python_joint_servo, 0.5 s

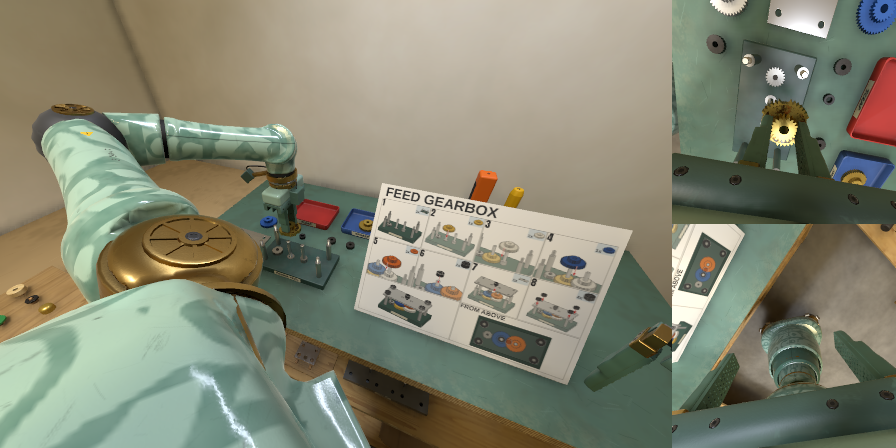R joints 123 18 -96 107 -101 102 -126, 410 -27 250, 0 0 -100, 0 -100 0, 110. L joints 78 116 -82 114 121 -90 -26, 257 576 124, 0 0 -100, 77 64 0, 27. Torso joints 278. Base. Head 62 39. Camera 130 75 525, 37 69 -63, 88 -47 0
right.servo_j([2.147, 0.319, -1.684, 1.862, -1.756, 1.787, -2.193])
right.gripper.move(0.110)
left.servo_j([1.369, 2.026, -1.433, 1.982, 2.105, -1.579, -0.453])
left.gripper.move(0.027)
torso.move(0.278)
base.move(0.000, 0.000, 0.000)
head.move(1.082, 0.677)

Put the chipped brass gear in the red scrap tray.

left.servo_j([1.337, 1.702, -1.381, 1.419, 2.139, -1.634, -0.675])
left.gripper.move(0.000)
